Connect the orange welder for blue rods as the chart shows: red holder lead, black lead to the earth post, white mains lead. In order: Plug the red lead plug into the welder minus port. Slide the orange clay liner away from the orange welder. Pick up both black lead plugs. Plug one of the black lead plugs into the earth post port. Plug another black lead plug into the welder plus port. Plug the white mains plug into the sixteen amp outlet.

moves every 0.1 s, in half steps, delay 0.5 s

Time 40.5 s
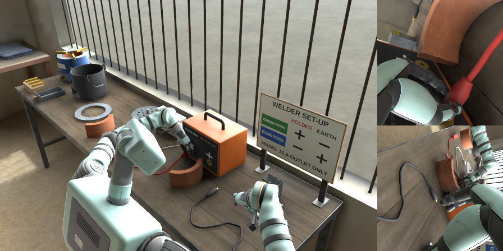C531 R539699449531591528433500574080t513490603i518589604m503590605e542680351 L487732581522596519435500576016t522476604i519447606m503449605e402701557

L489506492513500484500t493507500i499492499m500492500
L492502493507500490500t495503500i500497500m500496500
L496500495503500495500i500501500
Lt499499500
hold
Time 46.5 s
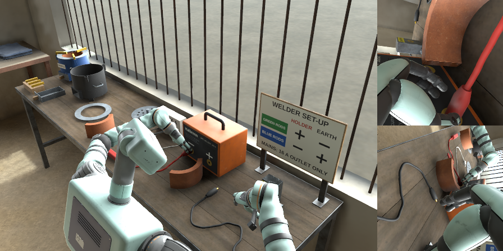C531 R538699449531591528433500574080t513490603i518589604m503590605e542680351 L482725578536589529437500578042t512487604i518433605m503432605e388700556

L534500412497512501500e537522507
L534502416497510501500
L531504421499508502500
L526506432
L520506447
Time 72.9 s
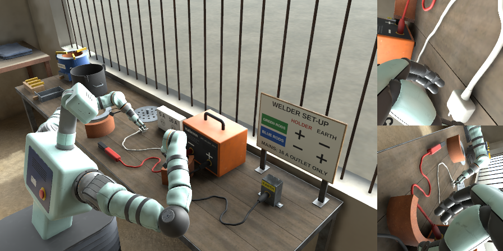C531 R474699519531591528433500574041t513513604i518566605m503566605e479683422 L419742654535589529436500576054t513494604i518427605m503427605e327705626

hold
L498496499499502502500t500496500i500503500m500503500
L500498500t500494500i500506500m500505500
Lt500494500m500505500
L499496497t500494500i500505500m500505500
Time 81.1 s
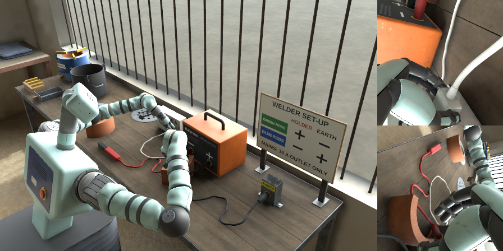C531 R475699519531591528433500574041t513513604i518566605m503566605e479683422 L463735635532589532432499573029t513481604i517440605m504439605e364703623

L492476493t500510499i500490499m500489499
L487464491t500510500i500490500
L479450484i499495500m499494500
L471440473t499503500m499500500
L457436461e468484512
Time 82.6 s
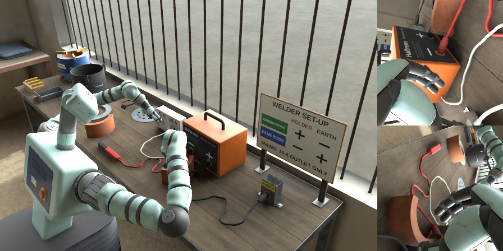C531 R474699519531591529433500574041t513513604i518566605m503566605e479683422 L444708618533589533431499572055t512495604i517427606m503427605e347693628

hold
hold
hold
hold
hold
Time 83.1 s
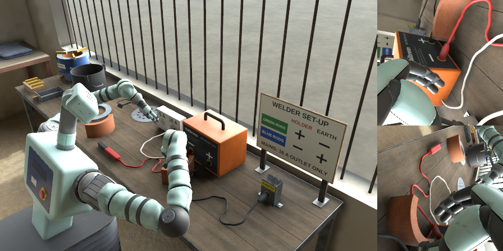C531 R474699519531591528433500574041t513513604i518566605m503566605e479683422 L442707617532589532431499573054t513494604i517427606m503427605e346692629

hold
hold
hold
hold
hold
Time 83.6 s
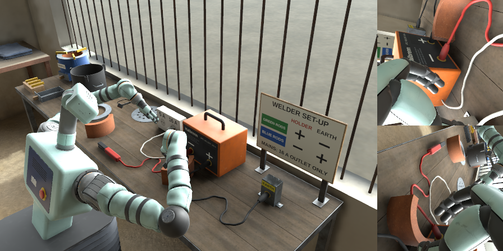C531 R474699519531591528433500574041t513513604i518566605m503566605e479683422 L442707617532589532431499573054t513494604i517427606m503427605e346692629

hold
hold
hold
hold
hold
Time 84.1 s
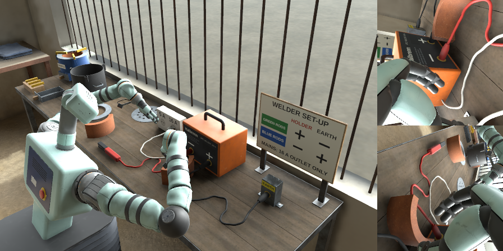C531 R474699519531591528433500574041t513513604i518566605m503566605e479683422 L442707617532589532431499573054t513494604i517427606m503427605e346692629

done
